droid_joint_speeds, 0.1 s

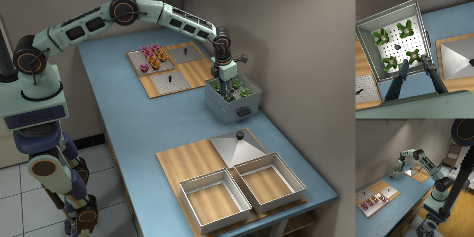R joints 11 61 -9 54 15 55 -27, 727 -166 973, 20 3 -98, 7 -100 -2, 42. Torso joints 446. Base. Camera 118 -1148 1822, 28 71 -65, 93 -37 0

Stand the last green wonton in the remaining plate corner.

[0.00, 0.00, 0.00, 0.00, 0.00, 0.00, 0.00, 0.71, 0.000, 0.000, 0.000, 0.00]
